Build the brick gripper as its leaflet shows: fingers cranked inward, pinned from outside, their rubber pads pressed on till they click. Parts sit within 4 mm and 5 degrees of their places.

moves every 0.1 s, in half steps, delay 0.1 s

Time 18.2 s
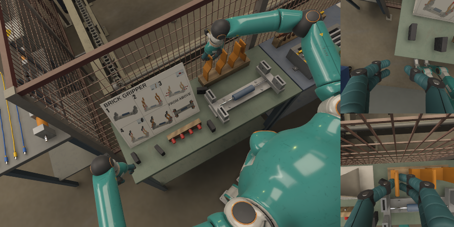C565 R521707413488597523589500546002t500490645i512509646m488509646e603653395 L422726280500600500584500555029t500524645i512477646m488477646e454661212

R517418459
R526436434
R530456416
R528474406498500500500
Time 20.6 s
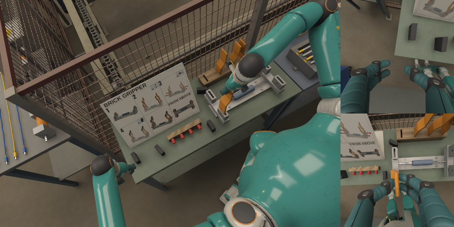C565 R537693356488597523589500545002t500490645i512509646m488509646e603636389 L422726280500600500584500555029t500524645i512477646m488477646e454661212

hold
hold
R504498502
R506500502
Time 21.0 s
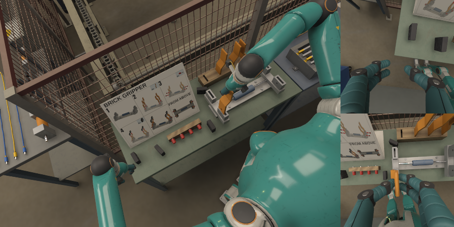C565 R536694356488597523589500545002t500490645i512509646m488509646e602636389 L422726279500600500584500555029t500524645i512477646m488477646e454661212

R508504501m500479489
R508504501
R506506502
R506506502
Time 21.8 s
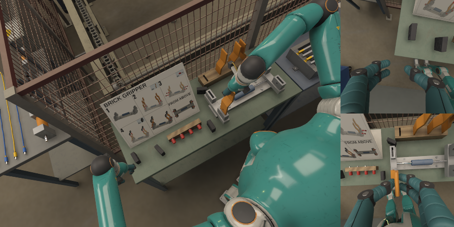C565 R539698357488597523589500545002t500490645i512509646m488509646e604638390 L422726280500600500584500555029t500524645i512477646m488477646e454661212

R498506498
R500508498
R500508498500502500500
R498508498
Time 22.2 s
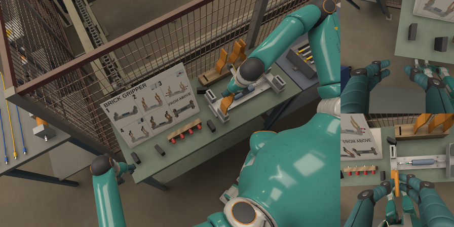C565 R538700357489597523589500545002t500490645i512509646m488509646e603639391 L422726280500600500584500555029t500524645i512477646m488477646e454661212

R498508498
R500508498
R500508498
R500508498
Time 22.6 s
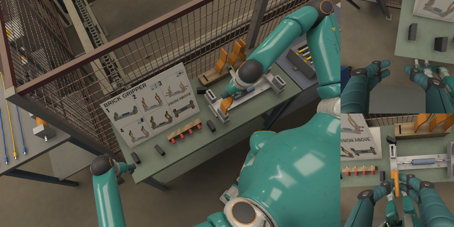C565 R538703356489597523589500545002t500490645i512509646m488509646e602641391 L422726280500600500584500555029t500524645i512477646m488477646e454661212

R500506498
R498506498
R498508500
R500508500
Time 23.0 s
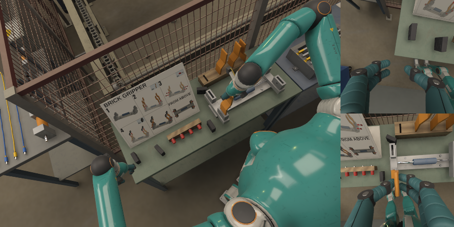C565 R538705356489597523589500545002t500490645i512509646m488509646e601642391 L422726279500600500584500555029t500524645i512477646m488477646e454661212

R500508498
R498508498
R498508498
R500506498
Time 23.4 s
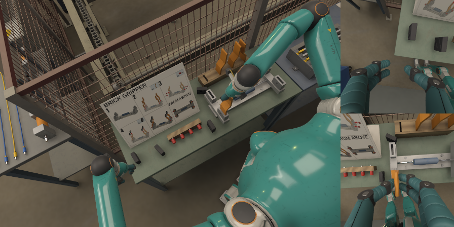C565 R538707356489597523589500545002t500490645i512509646m488509646e601643392 L422726280500600500584500555029t500524645i512477646m488477646e454661212

R500502498
hold
R500502500
hold
R500498500
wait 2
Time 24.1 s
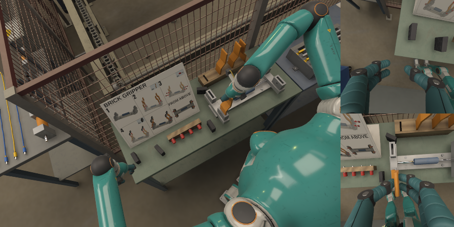C565 R538707356489597523589500545002t500490645i512508646m488509646e601643392 L422726279500600500584500555029t500524645i512477646m488477646e454661212

hold
R500496500
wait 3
Rt500523487i500481491
R500500500500500500500t500512495i500491497m500490496
Rt500499500i500500501m500500501
Rt500498500i500502500m500502500
Rt500497500i500503500m500503500
Rt500497499i500504499m500504499
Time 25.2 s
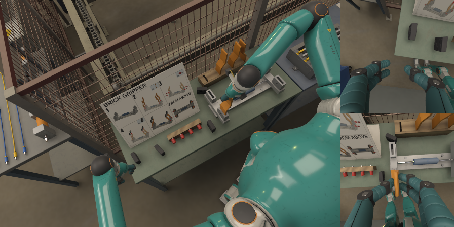C565 R538707356489597523589500545006t500487645i512510647m488510647e601643392 L422726279500600500584500555029t500524645i512477646m488477646e454661212

hold
Rt500499500
hold
Rt500501500
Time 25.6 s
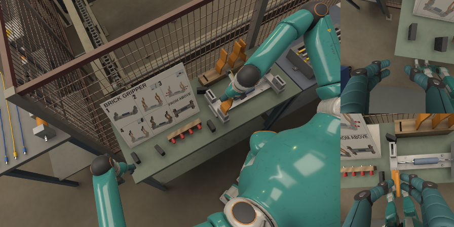C565 R538707356489597523589500545012t500485645i512514646m488514646e601643392 L422726279500600500584500555029t500524645i512477646m488477646e454661212

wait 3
R500496500
R502480502
R502464506500502500500
R503458518498518500500
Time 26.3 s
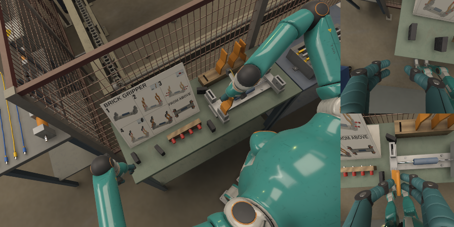C565 R538704356489597523589500545011t500485645i512514646m488514646e602641391 L422726279500600500584500555029t500524645i512477646m488477646e454661212

R504460532496538498500t500497500i500503500m500503500
R503470540496554498500t500496500i500504500m500504500
R501482546494566498500
R502490552494570498500e506492498
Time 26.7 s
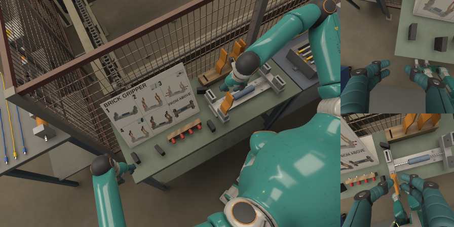C565 R539697363497597523599500514016t500483645i512516646m488517646e604639391 L422726279500600500584500555029t500524645i512477646m488477646e454661212

R502492554494570500500
R500496554496570500500
R502500554496570500500
R502504552494570502500
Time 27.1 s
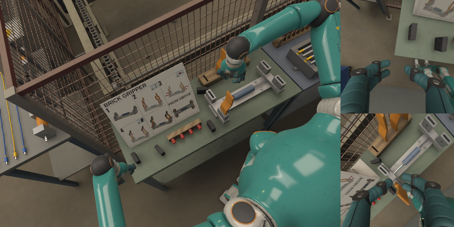C565 R539696375508598517592500461019t500482645i512518646m488518646e606639391 L422726279500600500584500555029t500524645i512477646m488477646e454661212

R502506554494570504500
R502506554496568504500
R502508554496568504500
R502508554498570504500e508502501
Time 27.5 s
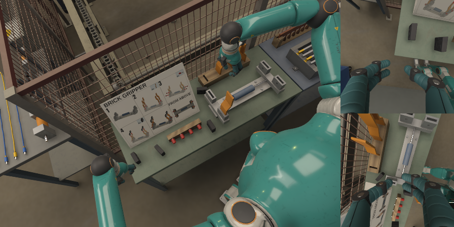C565 R539697386511599508559500419019t500482645i512518646m488518646e608642392 L422726279500600500584500555029t500524645i512477646m488477646e454661212

R502508554498570504500e510502501
R504506552498570506500e508506503
R504510552498570506500e508506503
R504508554500570506500
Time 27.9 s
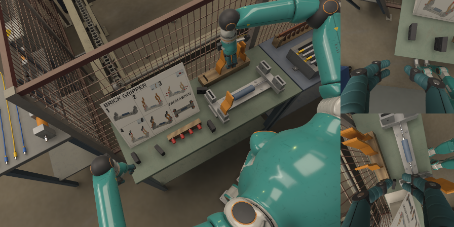C565 R540698396510599501516499401019t500482645i512518646m488518646e609642393 L422726279500600500584500555029t500524645i512477646m488477646e454661212

R504508554502570504500
R504508552502570504500
R502508552502570506500
R504508552504568506500
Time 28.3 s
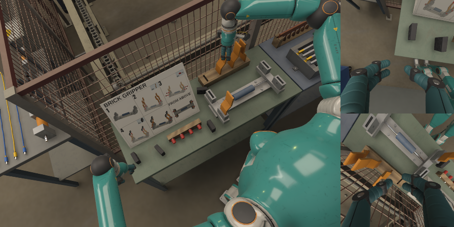C565 R540700408506600497463500407019t500482645i512518646m488518646e610644393 L422726279500600500584500555029t500524645i512477646m488477646e454661212

R504508552504568504500
R501508550504570504500
R501514544504566504500
R502524528504540502500
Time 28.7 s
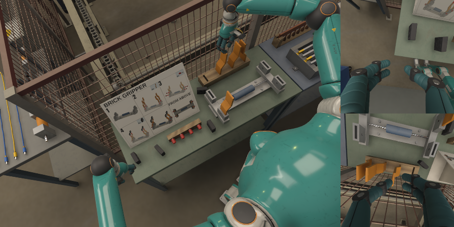C565 R540702421501600499417500444019t500482645i512518646m488518646e610646394 L422726279500600500584500555029t500524645i512477646m488477646e454661212

R501532514502514500500
R500522504
hold
hold
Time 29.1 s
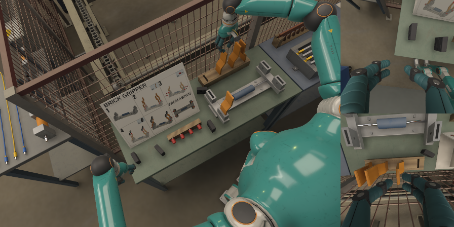C565 R540707424500600500411500455019t500482645i512518646m488518646e610647395 L422726279500600500584500555029t500524645i512477646m488477646e454661212

hold
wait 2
R500502500
hold
hold
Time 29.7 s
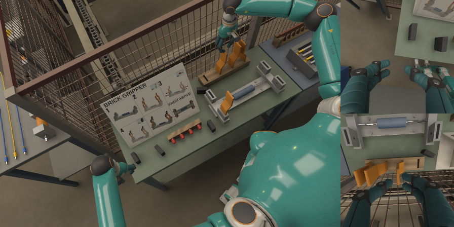C565 R540707424500600500411500454019t500482645i512518646m488518646e610647395 L422726279500600500584500555029t500524645i512477646m488477646e454661212

hold
R500512500
R498526500
R498534500
R498534500
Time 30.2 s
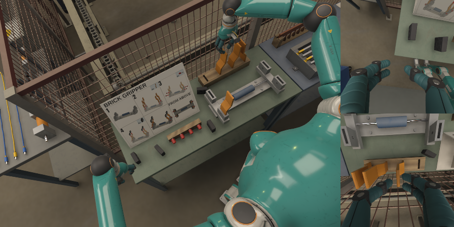C565 R540711423500600500411500454019t500482645i512518646m488518646e610649395 L422726279500600500584500555029t500524645i512477646m488477646e454661212

R498532498e500508502
R498526498500500502500t500503500i500497500m500496500e500500500
R498516498i500496500e500502500
R500506500m500496500
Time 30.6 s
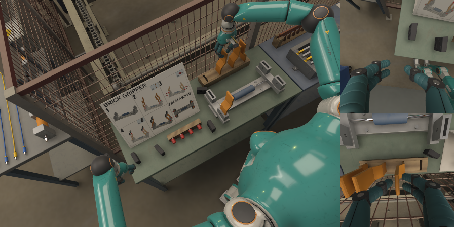C565 R540718423500600500411500454017t500483645i512517646m488517646e609651396 L422726279500600500584500555029t500524645i512477646m488477646e454661212

Rt500503500i500496500m500495500
Rt500503500i500496500
Ri500496500m500495500
Rt500503501i500496500m500495500
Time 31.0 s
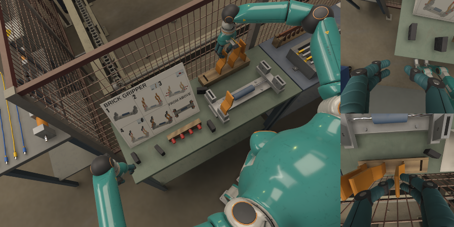C565 R540718423499600500411499454010t500486645i512513646m488512646e609651396 L422726279500600500584500555029t500524645i512477646m488477646e454661212

Rt500503501i500496500m500495500
Rt500504501i500495500m500500499
Rt500504498i500496499m500495498
Rt500514492i500489495m500487494
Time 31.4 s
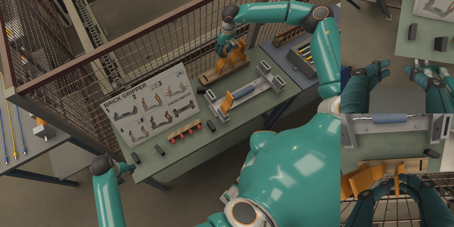C565 R539718423499600500411499454005t500488646i512510647m488511647e609651396 L422726279500600500584500555029t500524645i512477646m488477646e454661212

Rt500523486i500482490m500480490
Rt500524485i500480489m500479489
R498490500t500524486i500480490m500479490
R496474498500502498500
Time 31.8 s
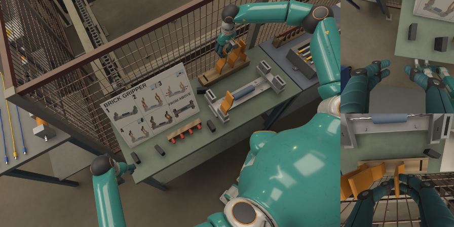C565 R539718423500600500411499454002t500490644i512509646m488509646e609651396 L422726279500600500584500555029t500524645i512477646m488477646e454661212

R494450498
R496432496
R493422484
R486422465
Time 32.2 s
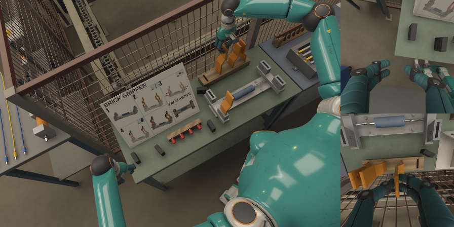C565 R538705422500600500411500455002t500490644i512509646m488509646e608646394 L422726280500600500584500555029t500524645i512477646m488477646e454661212

R474434442
R465454420
R462470410i500479488m500478488
R462474408
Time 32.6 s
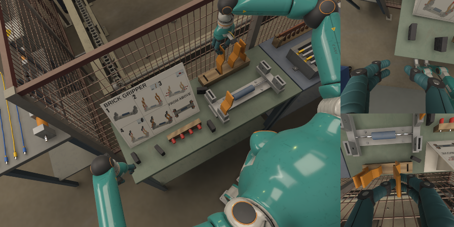C565 R532695406500600501411501455002t500491644i512509647m488509647e606640391 L422726279500600500584500555029t500524645i512477646m488477646e454661212

R462472408498500500500
R464472412e473474482
R466476418e473476482
R471480430e473482484
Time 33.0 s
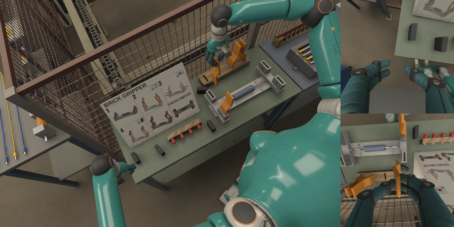C565 R524690387501600500411501455001t500491644i512509646m488509647e599635388 L422726279500600500584500555029t500524645i512477646m488477646e454661212

R478484447e479488487
R486494465e485492491
R493508480e492498497
R497516492e496502500
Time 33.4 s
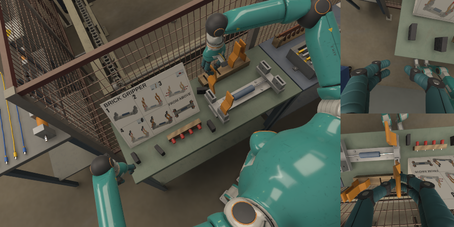C565 R521689378501600500411501455001t500491644i512509646m488509647e596633386 L422726279500600500584500555029t500524645i512477646m488477646e454661212

R500514498
R500508500
R500506500
R500506498
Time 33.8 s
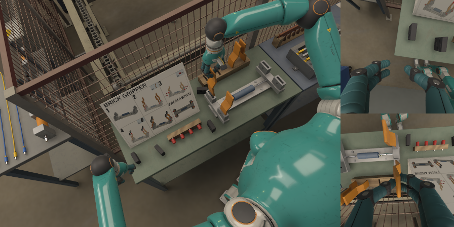C565 R521692378500600500411500455001t500491644i512509646m488509647e595634386 L422726280500600500584500555029t500524645i512477646m488477646e454661212

R500506500
R500506500
Rt500522488i500479489
R502500500
